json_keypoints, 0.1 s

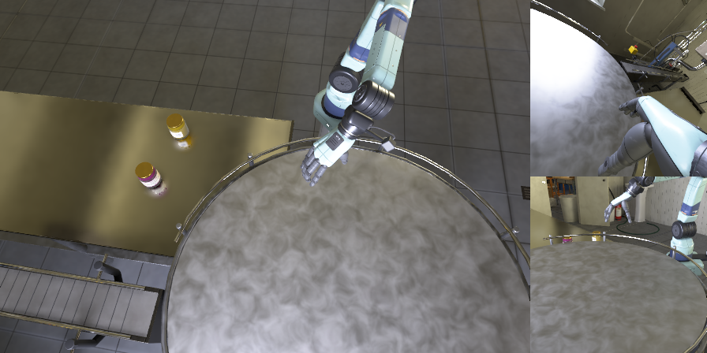R 409 315 360, 3 4 -100, 100 -6 3, 96, tips 15 -12 123, 21 106 124, 4 106 125, -13 107 122, -28 104 102. Camera 766 580 1223, -22 -38 -90, -81 59 -5
{"arm": {"points": [404.4, 310.2, 480.0, 350.7, 318.3, 358.3, 466.5, 311.6, 362.0], "thumb": [14.9, -12.0, 123.1], "index": [21.1, 105.6, 124.2], "middle": [3.9, 106.3, 125.3], "ring": [-12.5, 106.7, 121.6], "little": [-28.2, 104.4, 102.2]}}

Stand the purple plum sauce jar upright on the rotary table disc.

{"arm": {"points": [447.0, 259.9, 467.5, 399.1, 275.1, 344.1, 514.0, 262.1, 352.4]}}
